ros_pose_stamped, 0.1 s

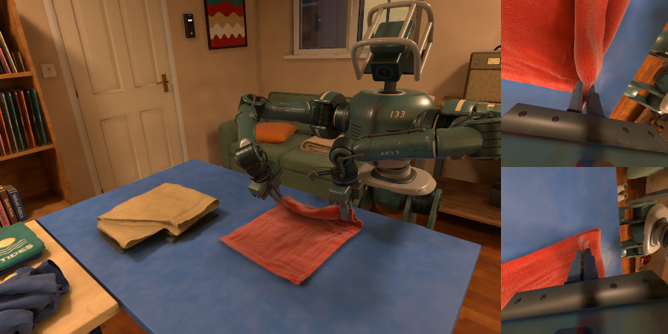R 428 -181 840, -56 3 -83, -83 3 56, 4. L 389 34 830, -21 -1 -98, -98 -6 21, 8. Base. Camera 1146 369 1311, -68 -63 -37, -66 75 -6
right_pose: {position: {x: 0.4276, y: -0.1809, z: 0.8400}, orientation: {x: 0.661, y: -0.691, z: -0.214, w: 0.200}}
right_gripper: {position: 0.0038}
left_pose: {position: {x: 0.3892, y: 0.0340, z: 0.8297}, orientation: {x: 0.725, y: -0.680, z: -0.076, w: 0.075}}
left_gripper: {position: 0.0082}
base: {forward: 0.0000, left: 0.0000, turn_left: 0.000}

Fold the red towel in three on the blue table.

right_pose: {position: {x: 0.4364, y: -0.1822, z: 0.8313}, orientation: {x: 0.659, y: -0.691, z: -0.215, w: 0.203}}
right_gripper: {position: 0.0009}
left_pose: {position: {x: 0.4019, y: 0.0338, z: 0.8277}, orientation: {x: 0.708, y: -0.686, z: -0.120, w: 0.116}}
left_gripper: {position: 0.0067}
